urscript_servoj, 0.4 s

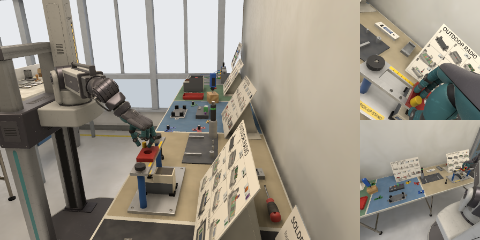R joints 49 93 40 30 -69 -53, 505 -373 183, 1 2 -100, 100 -1 1, 27, tips 15 27 122, 24 69 123, 6 68 123, -8 30 72, -18 31 65. Torso joints 678. Base. Camera 767 -1233 587, -14 93 -34, 99 14 -3
servoj([0.8484, 1.6168, 0.040, 0.5154, -1.2045, -0.9215])
rq_move(181)
set_thumb([0.015, 0.027, 0.122])
set_index([0.024, 0.069, 0.123])
set_middle([0.006, 0.068, 0.123])
set_ring([-0.008, 0.030, 0.072])
set_little([-0.018, 0.031, 0.065])
set_torso([0.678])
set_base([0.000, 0.000, 0.0000])

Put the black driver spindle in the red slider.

servoj([0.8347, 1.6740, 0.040, 0.5001, -1.2478, -0.8794])
rq_move(162)
set_thumb([0.015, 0.022, 0.122])
set_index([0.024, 0.073, 0.123])
set_middle([0.006, 0.073, 0.123])
set_ring([-0.009, 0.032, 0.078])
set_little([-0.018, 0.033, 0.069])
set_base([0.000, 0.000, 0.0001])
